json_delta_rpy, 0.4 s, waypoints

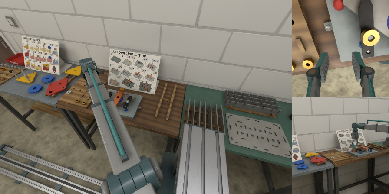R 509 -470 120, 0 -1 -100, -99 15 0, 40. Base. Camera -21 93 786, 20 -67 -72, -96 -29 0

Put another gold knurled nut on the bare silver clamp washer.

{"arm": {"position": {"x": 160.5, "y": 48.5, "z": -47.3}, "rotation": {"roll": 0.4, "pitch": -0.3, "yaw": 16.0}, "grip": 0.50}}
